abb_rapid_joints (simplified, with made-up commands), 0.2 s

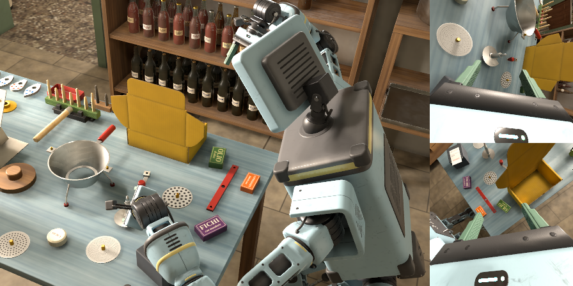R joints -30 101 101 115 -57 89 -8, 411 -321 362, 32 48 -82, 82 -58 -2, 84. L joints 94 59 -53 108 -91 58 45, 588 222 186, 48 -60 -64, -12 -77 62, 85. Torso joints 369. Base. Camera 166 1168 1265, 15 -76 -64, -97 -24 5
T_ROB_R: MoveAbsJ [-29.9,100.7,101.2,114.7,-57.3,89.1,-8.4], v10, fine, tool0;
T_ROB_R: g_MoveTo 84.0;
T_ROB_L: MoveAbsJ [93.8,59.1,-53.1,107.6,-91.3,57.6,45.4], v10, fine, tool0;
T_ROB_L: g_MoveTo 84.6;
Set_torso [369.3];
Set_base [0.0,0.0,0.0];

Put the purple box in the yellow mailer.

T_ROB_R: MoveAbsJ [-27.7,100.4,101.0,109.6,-57.4,94.0,-11.4], v200, fine, tool0;
T_ROB_L: MoveAbsJ [98.1,57.1,-56.8,107.8,-103.6,63.5,44.6], v150, fine, tool0;
T_ROB_L: g_MoveTo 86.0;
